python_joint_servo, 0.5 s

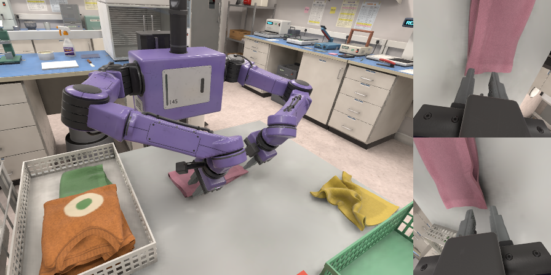R joints 98 29 72 88 -20 -122 8, 438 -130 838, -48 -11 -87, 88 -4 -48, 27. L joints 79 34 97 96 -27 -125 23, 405 83 839, -49 -8 -87, -87 -6 50, 27. Torso joints 647. Base. Camera 891 -393 1319, -72 47 -51, 51 86 5
right.servo_j([1.718, 0.513, 1.260, 1.539, -0.346, -2.127, 0.148])
right.gripper.move(0.027)
left.servo_j([1.378, 0.586, 1.686, 1.676, -0.465, -2.181, 0.408])
left.gripper.move(0.027)
torso.move(0.647)
base.move(0.000, 0.000, 0.000)

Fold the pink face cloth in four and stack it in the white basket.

right.servo_j([1.783, 0.574, 1.287, 1.597, -0.456, -1.940, 0.384])
right.gripper.move(0.032)
left.servo_j([1.438, 0.649, 1.717, 1.729, -0.524, -2.181, 0.419])
